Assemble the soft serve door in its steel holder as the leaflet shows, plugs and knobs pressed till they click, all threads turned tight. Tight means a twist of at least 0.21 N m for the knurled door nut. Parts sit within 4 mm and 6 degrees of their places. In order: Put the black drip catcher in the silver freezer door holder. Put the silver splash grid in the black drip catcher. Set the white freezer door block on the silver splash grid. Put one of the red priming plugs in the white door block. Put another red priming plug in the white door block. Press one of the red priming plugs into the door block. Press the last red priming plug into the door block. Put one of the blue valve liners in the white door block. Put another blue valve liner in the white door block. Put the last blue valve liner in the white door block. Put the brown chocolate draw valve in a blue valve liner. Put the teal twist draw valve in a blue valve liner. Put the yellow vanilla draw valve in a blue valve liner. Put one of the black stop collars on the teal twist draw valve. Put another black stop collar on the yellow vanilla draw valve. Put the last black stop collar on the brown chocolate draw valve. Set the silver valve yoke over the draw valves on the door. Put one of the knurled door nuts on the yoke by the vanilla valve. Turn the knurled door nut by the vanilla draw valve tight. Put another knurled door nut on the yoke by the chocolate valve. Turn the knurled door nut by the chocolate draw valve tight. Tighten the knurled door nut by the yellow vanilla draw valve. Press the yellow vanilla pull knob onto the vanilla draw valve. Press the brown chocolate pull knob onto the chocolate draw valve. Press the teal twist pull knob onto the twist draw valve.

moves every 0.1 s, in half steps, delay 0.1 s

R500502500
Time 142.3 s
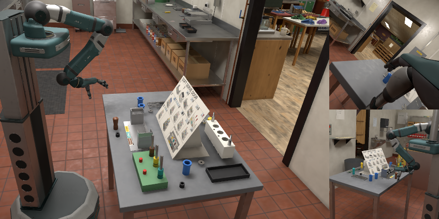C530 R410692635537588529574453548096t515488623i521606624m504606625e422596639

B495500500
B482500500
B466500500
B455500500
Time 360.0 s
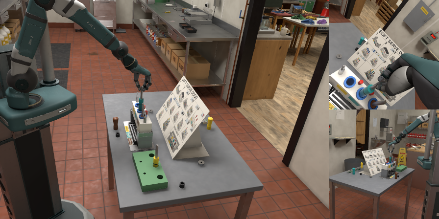C530 R479650568499600502594501535003t515537624i521555626m504554625e389545526

R500512500
R500514500
R498514499
R498512499
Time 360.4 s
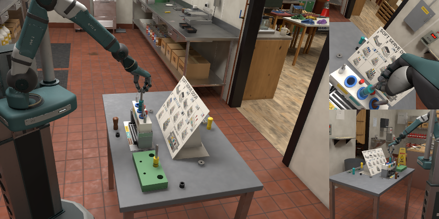C530 R479653568499600502594501535003t515537624i521555626m504554625e390546527

R500512500
R500512500
R500512500
R498512499
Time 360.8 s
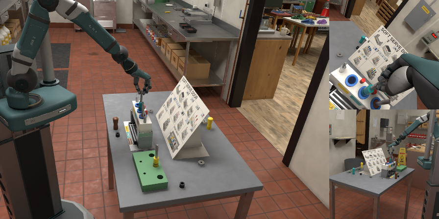C530 R479655568499600502594501535003t515537624i521555626m504554625e392546528

R498514499t502511497m501498500
R500514500
R500512500
R501512498
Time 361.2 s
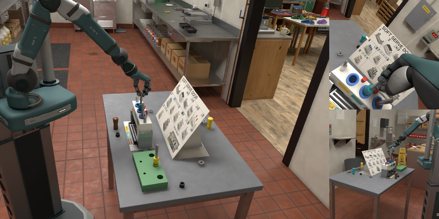C530 R479658568499600502594501535003t515536625i520555626m504554625e393547528

R501512498
R500512500
R500512500
R498512499
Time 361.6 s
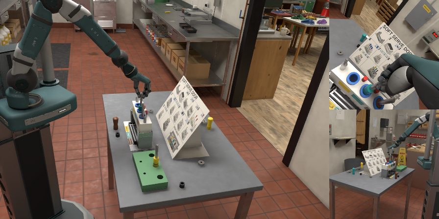C530 R479660568499600502594501535003t515536625i520555626m504554625e395548529

R498512499
R500514500
R500514500
R500512500
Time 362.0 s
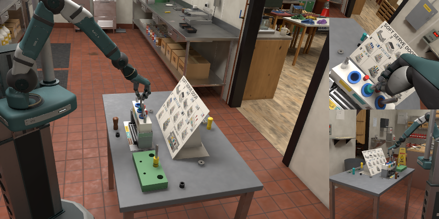C530 R479663568499600502594501535003t515536625i520555626m504554625e396548529

R498512499
R498512499
R500514500
R500514500
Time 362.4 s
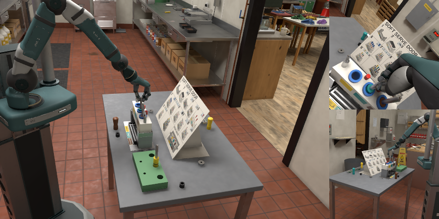C530 R479665568499600502594501535003t515536625i520555626m504554625e398549530

R500512500
R498510499
R498510499
hold
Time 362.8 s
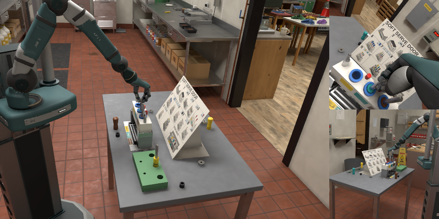C530 R479666568499600502594500535003t515536625i520555626m504554625e399550530

R500502500500500500500
hold
hold
hold
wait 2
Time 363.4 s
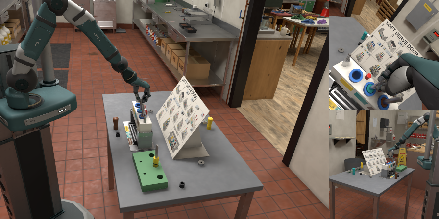C530 R479666568499600502594500535003t515536625i520555626m504554626e399550530

Rt502510497i500492497m500499499
Rt501503499i500497499m500499500
Rt500499500i500501500m500501500
Rt500497500i499503500m500503500
Rt500495500i499505500m500506500
Rt500488499i500514499m500513499
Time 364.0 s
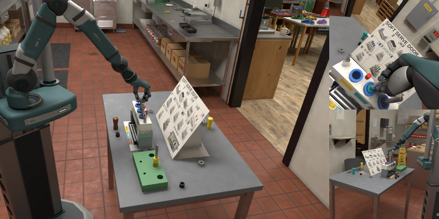C530 R479666568499600502594500535008t515534625i520557626m504556625e399550530

Rt500491500m500512500
Rt500495500i501507500m500507500
hold
hold
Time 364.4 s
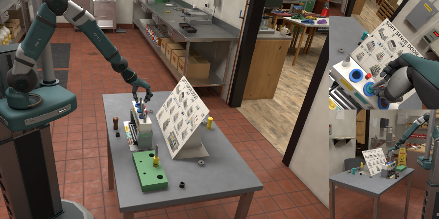C530 R479667568499600502594500535029t515524625i521569625m504568625e399550530

R500498500t500501500
R500484500
R499468497
R501450492500502500500
R506444479500506500500t500498500i500502500m500502500
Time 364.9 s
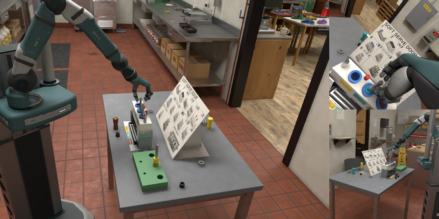C530 R479663568499600502594500535028t515525625i521568625m504568625e396548529

R516460448500512500500
R525484418500518500500
R533506393498522499500
R537520381498524499500
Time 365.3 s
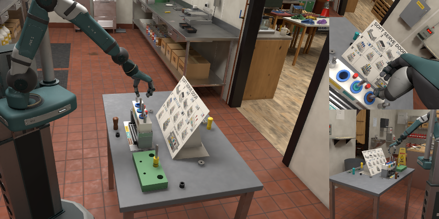C530 R482655558499600502596500527032t515523625i521570625m504570625e392546525

R537528375498526499500
R538530373498526499500
R537528371498526499500
R537528371498524499500
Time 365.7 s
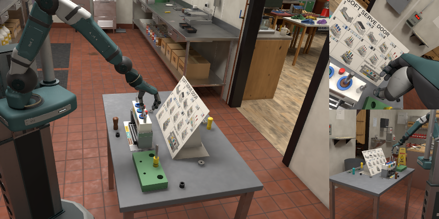C530 R490659534500600502600500509032t515523625i521570625m504570625e397548519

R537530371498524499500
R536532374498522499500
R531532387498520499500
R523532408498516499500
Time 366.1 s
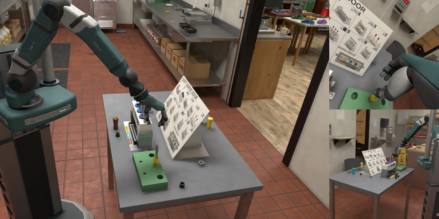C530 R499665509500600501600500491032t515523625i521570625m504570625e406552512

R515530439498510499500
R507526466
R501516485
hold
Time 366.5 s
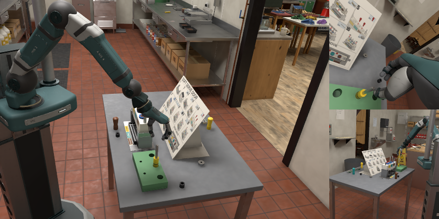C530 R503671496500600500599500483032t515523625i521570625m504570625e412557507

R499502497
hold
R500506500
R498520499
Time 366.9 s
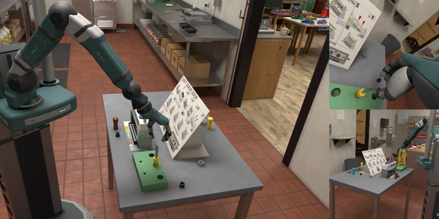C530 R503671495500600500599500483032t515523625i521570625m504570625e412557506

R498536499t501502500i500499500
R501550498t501506499i500497499m500499499
R501556498t500504500i500496500m500496500
R500546500t500503499i500498500m500499500
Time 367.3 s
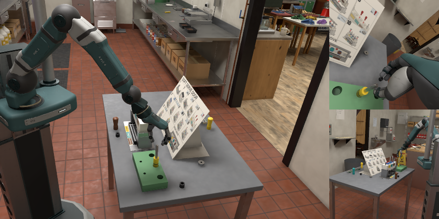C530 R502677495500600500599500483029t515525624i521569625m504570625e416560506

R498532499t500506499i500496500m500498500
R498516499t500501500i500499500m500499500
Rt500504499i500497499
R500502500t500497501i500501500
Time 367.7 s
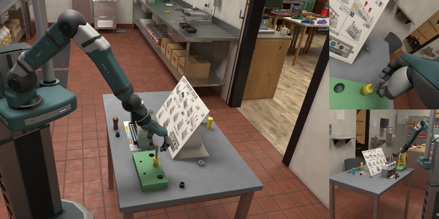C530 R502685495500600500599500483021t515531624i521565625m504567625e419563505

Rt500502500i500496500m500496500
Rt500502501i500497501
Ri500496500m500495500
Rt500503500i500495500m500495500
Rt500504500i500495500m500495500
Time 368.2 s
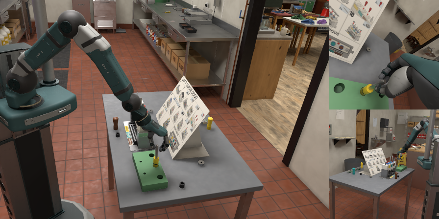C530 R502685495500600500599500483015t515532624i521562625m504563625e420563505

Rt500504500i500495500m500495500
Rt500504500i500495500m500495500
Rt500499500i500499500m500495500
Rm500495500
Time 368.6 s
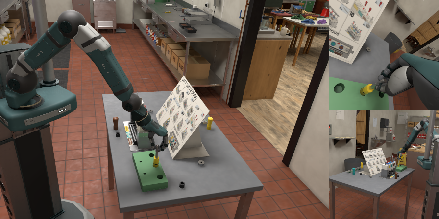C530 R502685495500600500599500483007t515535625i521557626m504557625e419563505

R500502500t500502499i500497499m500499500
Rt500508498i500495498m500500499
Rt501512497i499493498m500500499
Rm500499499
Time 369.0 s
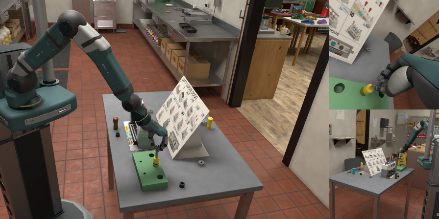C530 R502685495500600500599500483006t515535624i522556626m504554625e419563505

Rt501509498i499493498m500498499
Rm500497498
hold
Rt502509497
Rt502510497i499492497m500498499
hold
R500498500
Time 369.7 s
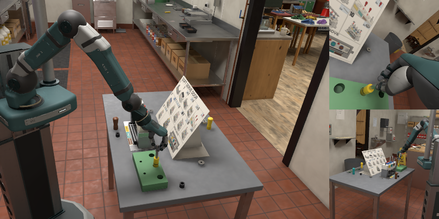C530 R502684495500600500599500483004t515536624i521556626m504554624e419563505

R500484500
R500464500t502511497
R497446507i500491497
R497434520500496500500t502512496
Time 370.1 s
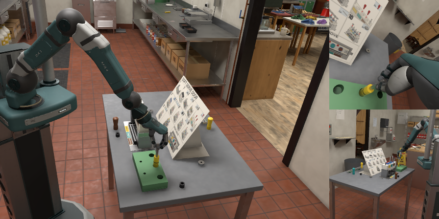C530 R503681495500600500599500483004t515536625i521556626m504554624e417561506

R495424552500490500500
R494420583500484500500i499490496
R490418599500480500500
R488418603500478500500
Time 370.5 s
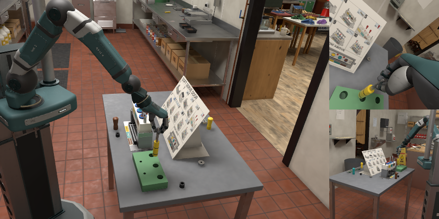C530 R501665505501600500600499490003t515537624i522556626m504554624e408553510

R489416605500478500500
R491414608501478503500
R487418611501478503500
R480422612502478501500
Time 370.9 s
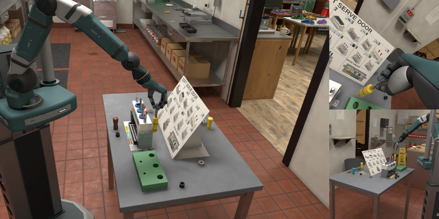C530 R499647526501600499600499506003t515537624i522556626m504554624e396547517

R471428613500478500500
R462436616500476500500
R452444619500474500500
R445450620502474501500
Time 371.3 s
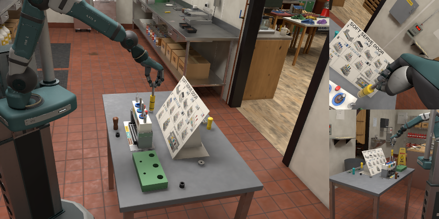C530 R493632548501600499597499523003t515537624i522556626m504554624e387544521

R441458621502474501500
R439474618502474501500
R447522604500476500500
R460570581500482500500
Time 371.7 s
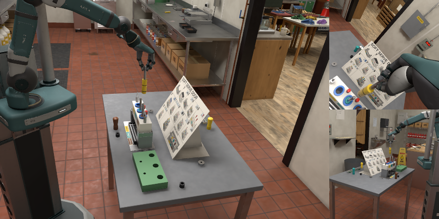C530 R481623571501600500591499541003t515537624i522555626m504554624e379542523

R477596549502490501500
R489596522
R495572507
R497546503
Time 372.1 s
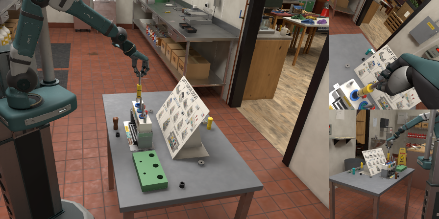C530 R475639582501600500587499549003t515537624i522555626m504554624e384544528

hold
R499508502
hold
hold
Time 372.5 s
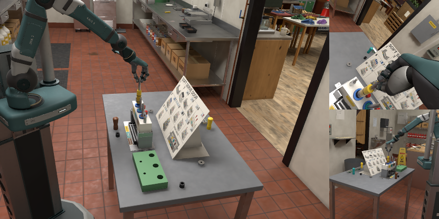C530 R475645582501600500587499549003t514537624i522555626m504554624e387545529

hold
R497502497501500498500
R497506497
R497506497503502497500
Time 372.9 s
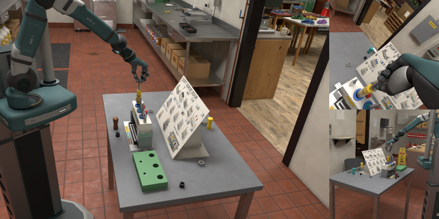C530 R475645582501600500587499549003t514537624i522555626m504554624e387545529

R496508499503502497500t504512496m501498500
R496510499503502497500
R498512499
R501512498500500500500
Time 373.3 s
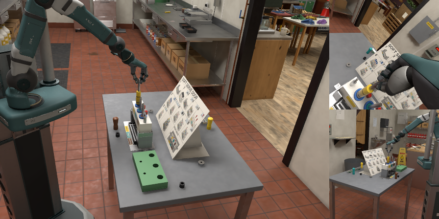C530 R474647582503600502588496547003t515537624i522556626m504554625e387545529

R500512500
R500514500
R500500500
hold
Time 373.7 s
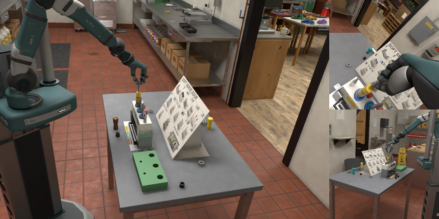C530 R475648582504600503588495547003t515537624i522556626m505554625e387545530

R500502500
hold
hold
hold
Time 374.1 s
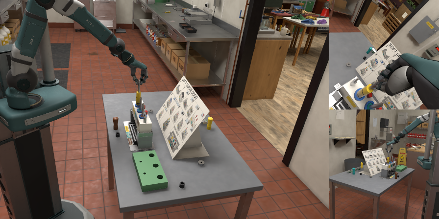C530 R475648582503600502588496547003t516537624i522556626m505554625e387545529

hold
hold
hold
R500504500
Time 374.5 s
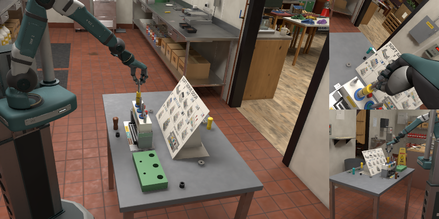C530 R475648582503600502588496547003t516537624i522556626m504554625e387545529

R500510500
R500514500
R498514499
R498512499
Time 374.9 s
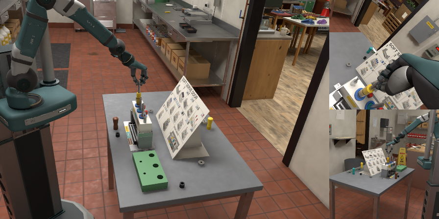C530 R475649582503600502588496547003t516537624i522556626m505554625e388545530

R498512499
R500514500
R500514500
R500512500
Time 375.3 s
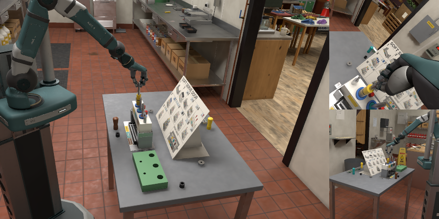C530 R475652582503600502588496547003t516537624i522556626m504554625e389546531

R498512499
R498512499
R500512500
R500512500
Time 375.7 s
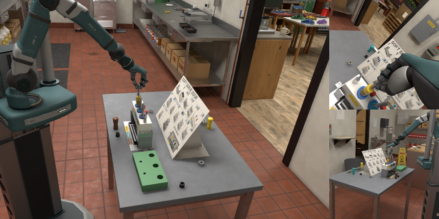C530 R475654582503600502588496547003t516537624i522556626m505554625e391546531

R500514500
R500514500
R500512500
R500512500
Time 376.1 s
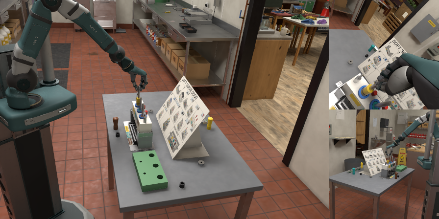C530 R475657582503600502588496547003t516537624i522556626m504554625e392547532

R498512499t502511496
R498512499
R500512500
R500512500
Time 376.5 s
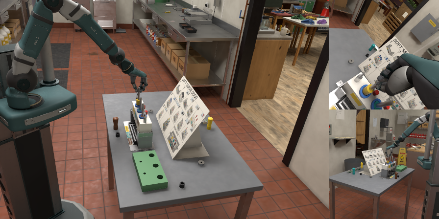C530 R475659582503600502588496547003t516537624i522556626m505554625e393548533

R500512500
R498512499
R499514497
R501514498
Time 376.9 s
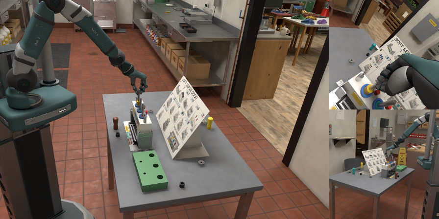C530 R475662582503600502588496547003t516537624i522556626m505554625e395549534

R500512500
R500512500
R498512499
R498512499
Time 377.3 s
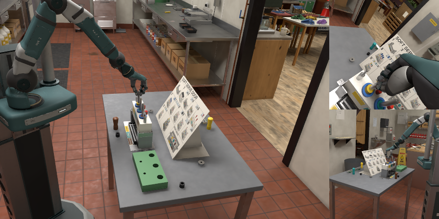C530 R475664582503600502588496547003t516537624i522556626m505554625e396549534

R500512500
R500514500
R500512500
hold
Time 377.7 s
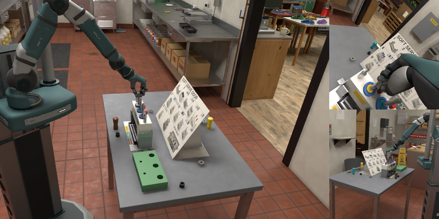C530 R475667582503600502588496547003t516537624i522556626m505554625e398550535

hold
hold
R500502500
hold
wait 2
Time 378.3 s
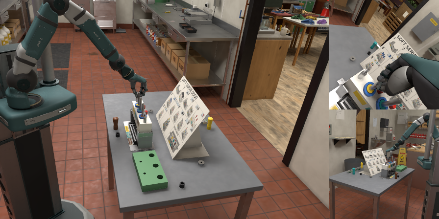C530 R475666582503600502588496547003t516537624i522555626m505554625e398550535

R500502500
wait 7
Rt502510497m500497499
Rt501505498i499495498m500499499
Rt500499500i500501500m500501500
Rt500498500i500503500m500503500
Rt500496500i500504500m500505500
Rt500489500i500512500m500513500
Rt500489500m500513500
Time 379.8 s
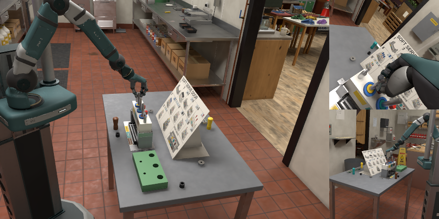C530 R475667582503600502588496547011t515533624i522559626m504558625e398550535

Rt500494500m500509500
Ri499502499m500503500
hold
hold
R498492499
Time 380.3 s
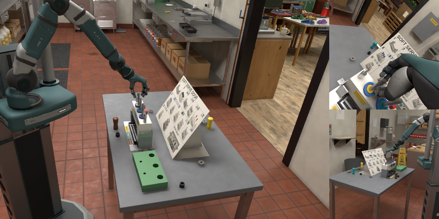C530 R475667582503600502588496547029t515525624i521568625m504569625e398550535

R498478499
R502460494500502500500
R509444487500504500500t500498500i500502500m500502500
R530452467500510500500t500494500i500506500m500506500
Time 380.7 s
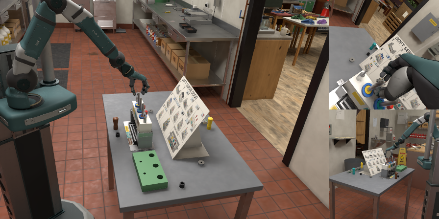C530 R475662582503600503588496547029t515525624i521568625m504569625e395549534

R553476439500516500500
R573500417499522502500
R584516406499524502500
R586524400497524501500
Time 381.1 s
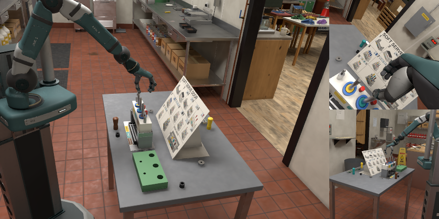C530 R485655571503600502593496537040t515520624i521574625m504574625e396548529

R587528396498524499500
R586528394498522499500
R583530391498522499500
R574534387500522500500
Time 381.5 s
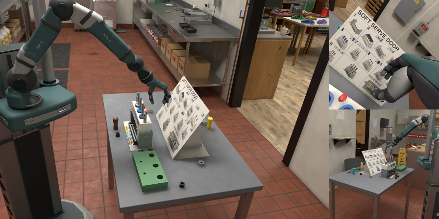C530 R503660551502600501598498521040t515519624i521574625m504575625e407554526

R562540383500522500500
R552544376498522499500
R540548374498522499500
R534550374498522499500
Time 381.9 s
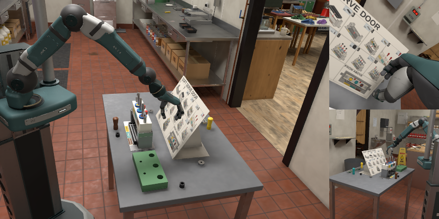C530 R517668528501600501600499505040t515519624i521574625m504575625e419562518

R531550375498520499500
R529552374498520499500
R529552374500520500500
R529554376500520500500
